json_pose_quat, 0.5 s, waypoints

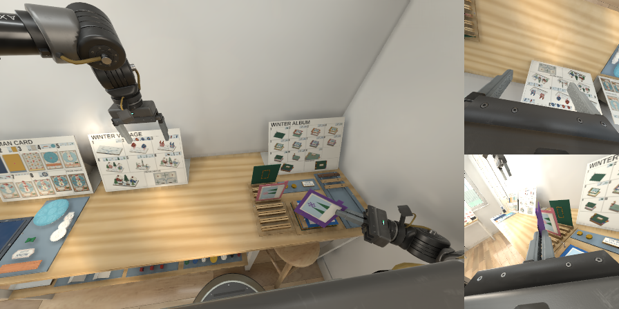R 312 -408 192, 61 78 -13, 77 -63 -11, 4. L 563 220 379, 0 0 -100, 0 100 0, 110. Base. Camera 130 -9 713, 69 -9 -72, -12 -99 0
{"right": {"position": [0.312, -0.408, 0.192], "rotation": [0.320, -0.692, -0.290, -0.578], "gripper": 0.004}, "left": {"position": [0.563, 0.220, 0.379], "rotation": [0.001, 0.000, -1.000, 0.001], "gripper": 0.110}, "base": [0.000, 0.000, 0.000]}

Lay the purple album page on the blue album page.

{"right": {"position": [0.316, -0.454, 0.171], "rotation": [0.413, -0.697, -0.009, -0.586], "gripper": 0.000}, "left": {"position": [0.563, 0.219, 0.379], "rotation": [0.000, 0.000, -1.000, 0.000]}}
